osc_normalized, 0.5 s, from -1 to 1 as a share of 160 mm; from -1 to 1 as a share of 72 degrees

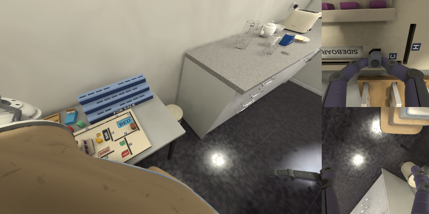R 282 -301 280, 0 0 -100, 0 100 0, 126, tips 0 -74 146, 0 74 147. L -20 518 43, -9 7 -99, -49 -87 -2, 15, tips 0 15 145, 0 -17 146. Base. Head 29 52. Camera 82 37 663, 54 30 -79, 48 -88 0

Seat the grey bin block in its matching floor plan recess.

[-0.004, 0.000, 0.001, 0.000, 0.000, 0.000, -1.00, 0.000, 0.000, 0.000, 0.000, 0.000, 0.000, 0.001, -0.003, -0.001, -0.048, -0.085, -0.006, 1.00, 0.000, 0.000, 0.000, 0.000, 0.000, 0.000, 0.000, 0.000, 0.000, 0.000, 0.000]
